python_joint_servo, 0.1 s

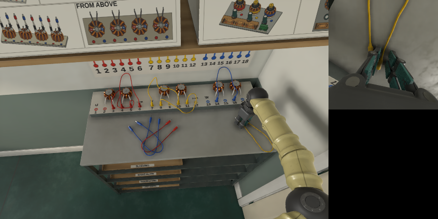R joints 107 47 53 67 111 73 148, 893 -514 18, 0 0 -100, -70 72 1, 23. Torso joints 588. Base. Camera 302 -233 965, 53 13 -84, 20 -98 -3
arm.servo_j([1.870, 0.827, 0.932, 1.169, 1.937, 1.282, 2.591])
arm.gripper.move(0.023)
torso.move(0.588)
base.move(0.000, 0.000, 0.000)

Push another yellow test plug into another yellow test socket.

arm.servo_j([1.868, 0.826, 0.932, 1.167, 1.938, 1.282, 2.589])
arm.gripper.move(0.008)
